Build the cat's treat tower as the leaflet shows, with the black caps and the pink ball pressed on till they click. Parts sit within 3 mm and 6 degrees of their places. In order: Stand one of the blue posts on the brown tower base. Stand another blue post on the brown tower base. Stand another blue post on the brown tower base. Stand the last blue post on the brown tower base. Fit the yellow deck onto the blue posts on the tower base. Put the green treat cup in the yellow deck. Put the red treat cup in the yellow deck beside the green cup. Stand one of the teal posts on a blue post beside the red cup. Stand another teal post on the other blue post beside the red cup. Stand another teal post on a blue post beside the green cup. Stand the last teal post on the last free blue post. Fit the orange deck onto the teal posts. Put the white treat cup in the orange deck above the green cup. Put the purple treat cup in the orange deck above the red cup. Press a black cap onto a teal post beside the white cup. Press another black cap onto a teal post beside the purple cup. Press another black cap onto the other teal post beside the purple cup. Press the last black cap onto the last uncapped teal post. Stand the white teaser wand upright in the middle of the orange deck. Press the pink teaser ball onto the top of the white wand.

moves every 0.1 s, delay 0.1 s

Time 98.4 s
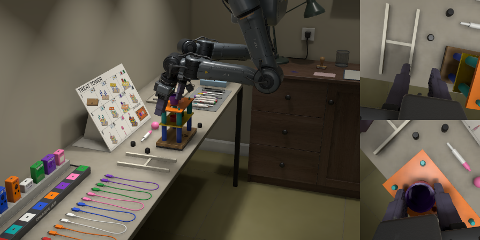C522 R493676757475594478434500575042e589638806 L479679721474596508531500595030e579632688

R500504501
R500508501
R500509500
R500509500
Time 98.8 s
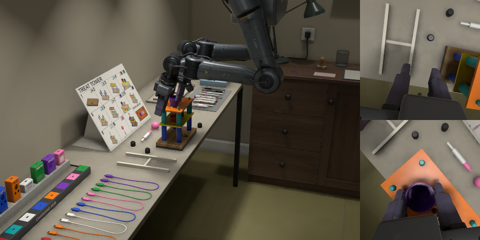C522 R493678757475594478434500575042e589638805 L479679721474596509531500595030e579632688

R500512500
R500514500
R501509500
hold
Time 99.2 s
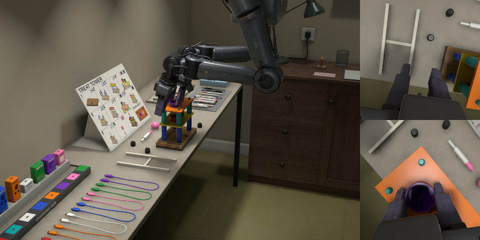C522 R493683757475594478434500575042e590638805 L479679721474596509531500595030e579632688

R500501500
hold
R500501500500500500510
hold
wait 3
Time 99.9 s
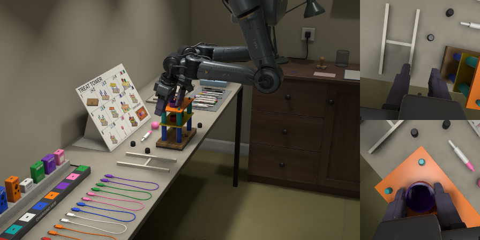C522 R493683757475594478434500575045e590638805 L479679721474596509531500595030e579632688

hold
R500497501
R502487502
R505476506500501500484
